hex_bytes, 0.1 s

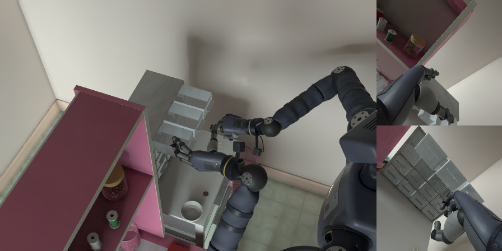R 90 1499 1039, -44 86 25, -86 -48 15, 17, tips 17 24 107, 17 70 108, 6 44 74, -10 40 66, -21 39 59. L -2 1104 765, -23 21 95, 96 -11 26, 96, tips 15 12 123, 21 -106 124, 4 -106 125, -13 -107 122, -28 -104 102. Camera 1663, -2 81 59, 100 2 0

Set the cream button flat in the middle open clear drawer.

7B47A48CA8CB82384DD18800800800800800800800800800800800800800800800800800800800800800000800800800800800800800800800800800800800800800
